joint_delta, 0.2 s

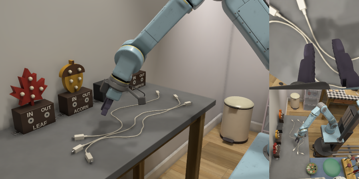R joints -9 34 21 106 -15 19 -18, 567 267 886, 31 31 -90, 72 -69 1, 25. Torso joints 446. Camera 36 787 1222, 58 -74 -34, -78 -62 0

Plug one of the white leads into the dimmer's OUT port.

R478553504464496459499500
